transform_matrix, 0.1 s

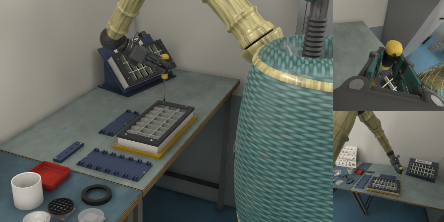R 528 -631 216, -75 -41 -52, -48 87 1, 32. Base. Camera 185 1008 790, 17 -89 -42, -98 -20 2
matrix: -0.453 -0.484 -0.748 0.528 -0.264 0.875 -0.406 -0.631 0.852 0.014 -0.524 0.216; gripper: 0.032
base: 0.000 0.000 0.000

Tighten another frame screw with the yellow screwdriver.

matrix: -0.473 -0.414 -0.778 0.528 -0.228 0.910 -0.345 -0.632 0.851 0.014 -0.524 0.213; gripper: 0.000
